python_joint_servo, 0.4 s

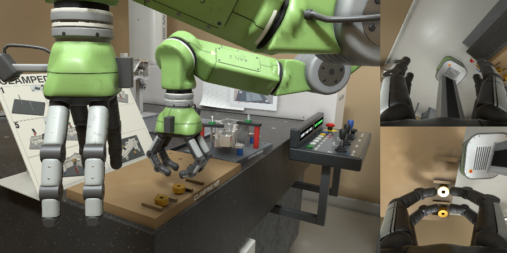R joints -34 10 31 62 134 128 -11, 467 69 914, -1 -1 -100, -100 0 1, 20, tips 18 -18 130, 18 18 131, -18 18 130, -18 -18 131. L joints 31 -26 85 52 123 143 -148, 415 398 1024, 0 0 -100, 49 -87 0, 126, tips 18 74 147, 18 -74 147, -18 -74 147, -18 74 147. Torso joints 823. Base. Camera 174 664 1157, 40 -89 -20, -91 -42 2
right.servo_j([-0.602, 0.167, 0.534, 1.079, 2.341, 2.240, -0.196])
right.gripper.move(0.020)
right.move_thumb(0.018, -0.018, 0.130)
right.move_index(0.018, 0.018, 0.131)
right.move_middle(-0.018, 0.018, 0.130)
right.move_ring(-0.018, -0.018, 0.131)
left.servo_j([0.538, -0.456, 1.486, 0.904, 2.154, 2.504, -2.580])
left.gripper.move(0.126)
left.move_thumb(0.018, 0.074, 0.147)
left.move_index(0.018, -0.074, 0.147)
left.move_middle(-0.018, -0.074, 0.147)
left.move_ring(-0.018, 0.074, 0.147)
torso.move(0.823)
base.move(0.000, 0.000, 0.000)

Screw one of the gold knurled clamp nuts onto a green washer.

right.servo_j([-0.605, 0.175, 0.505, 1.080, 2.373, 2.191, -0.162])
right.move_index(0.018, 0.019, 0.130)
left.servo_j([0.539, -0.454, 1.485, 0.902, 2.154, 2.505, -2.580])
